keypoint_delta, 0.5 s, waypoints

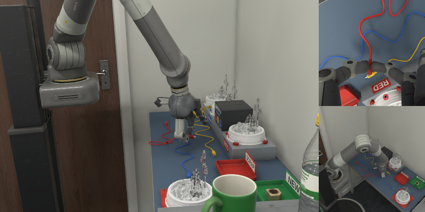R 87 437 1087, 15 97 18, 42 -23 88, 3, tips 0 -17 157, 30 108 170, 0 9 160, -30 106 172. Camera 1303, -1 28 96, 100 4 0

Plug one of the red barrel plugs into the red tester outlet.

R576479651479493541459492536t500520487i500500499m500468474r500500500
